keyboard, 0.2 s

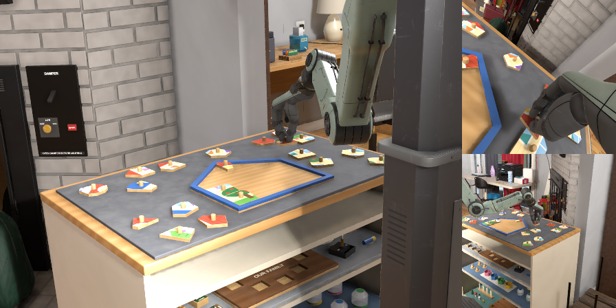R 143 539 1805, 0 100 0, -64 0 77, 3, tips 19 45 149, 31 65 150, 8 68 150, -13 49 76. Base. Camera 615, -1 31 95, 100 5 0

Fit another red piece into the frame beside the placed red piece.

> a19 s12 q8 x3
